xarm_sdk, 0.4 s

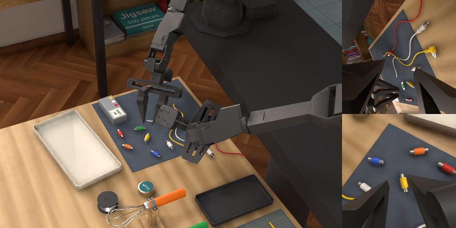R 456 -107 819, 33 41 -85, 79 -62 0, 24. L 377 50 890, -28 -67 -69, 59 45 -67, 36. Camera 855 951 1876, -30 -68 -67, -93 38 3
right.set_servo_cartesian([455.9, -107.4, 819.2, 179.8, -31.7, 52.0])
right.set_gripper_position(309)
left.set_servo_cartesian([377.5, 50.5, 889.9, -135.7, 15.4, 141.8])
left.set_gripper_position(464)

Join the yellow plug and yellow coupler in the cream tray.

right.set_servo_cartesian([456.2, -106.8, 798.4, 179.7, -31.6, 52.2])
right.set_gripper_position(311)
left.set_servo_cartesian([377.4, 50.5, 889.9, -135.7, 15.3, 141.8])
